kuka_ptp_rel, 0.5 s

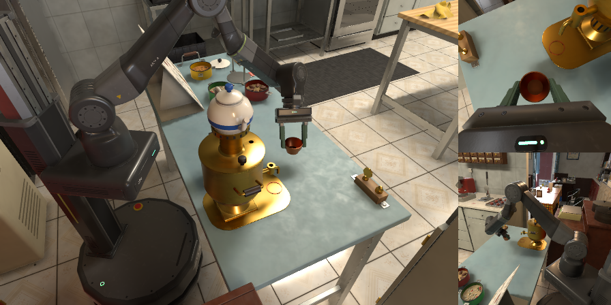R joints -28 61 72 -36 63 129, 645 120 80, 10 -54 -84, -98 -19 0, 58. Torso joints 435. Camera 567 -629 722, -14 72 -68, 99 15 -4

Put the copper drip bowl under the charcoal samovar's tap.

PTP_REL {A1 9.71, A2 4.54, A3 -6.82, A4 9.07, A5 10.14, A6 13.51}
GRIP(47.2)
